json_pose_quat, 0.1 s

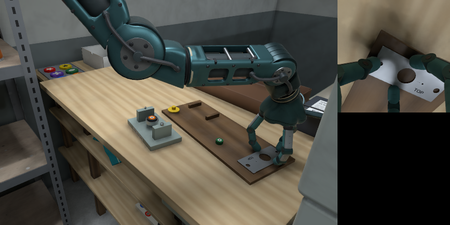R 536 -253 25, 0 0 -100, -98 17 0, 48, tips 0 -29 151, 29 17 152, -29 17 152. Base. Camera -3 -459 407, 59 65 -48, 75 -67 2
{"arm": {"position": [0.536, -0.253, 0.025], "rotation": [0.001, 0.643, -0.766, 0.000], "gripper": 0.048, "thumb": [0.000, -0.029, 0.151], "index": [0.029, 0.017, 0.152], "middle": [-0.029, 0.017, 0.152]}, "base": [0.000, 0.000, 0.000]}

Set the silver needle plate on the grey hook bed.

{"arm": {"position": [0.536, -0.252, 0.028], "gripper": 0.033, "thumb": [0.000, -0.026, 0.150], "index": [0.019, 0.011, 0.149], "middle": [-0.018, 0.010, 0.149]}}
